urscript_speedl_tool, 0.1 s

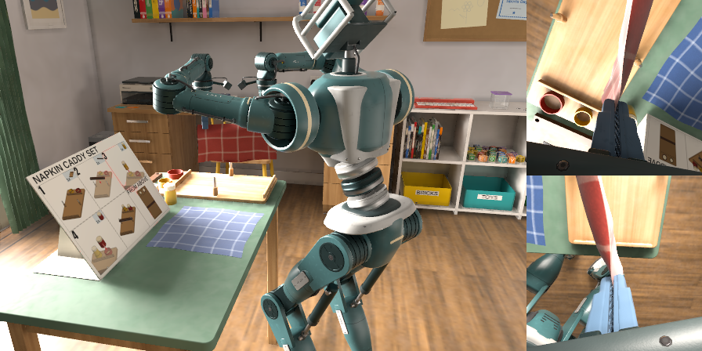R 9 352 1464, 0 100 1, -7 -1 100, 2. L -205 353 1451, 0 100 1, 6 1 -100, 2. Base. Camera 611, 0 35 94, 100 1 0

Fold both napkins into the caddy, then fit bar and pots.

speedl(in_tool([0.028, 0.028, 0.023, 0.00, 0.00, 0.17]), a=5) # right
rq_move(244) # right
speedl(in_tool([-0.024, -0.063, 0.021, 0.00, 0.00, 0.17]), a=5) # left
rq_move(242) # left
set_base([0.000, 0.000, 0.00])
